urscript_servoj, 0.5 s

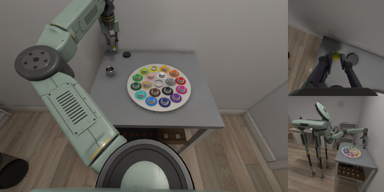R joints -52 105 81 70 87 94 141, 854 184 866, 20 7 -98, 34 -94 0, 24. Torso joints 504. Base. Head 1 53. Camera 230 1 1225, 60 1 -80, 2 -100 0
servoj([-0.9159, 1.8274, 1.4177, 1.2251, 1.5150, 1.6337, 2.4629])
rq_move(204)
set_torso([0.504])
set_base([0.000, 0.000, 0.0000])
set_head([0.0165, 0.9252])

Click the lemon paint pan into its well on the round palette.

servoj([-0.9571, 1.8610, 1.3670, 1.6031, 1.4491, 1.6524, 2.1146])
rq_move(254)
set_base([0.000, 0.000, 0.0001])
set_head([0.0143, 0.9243])
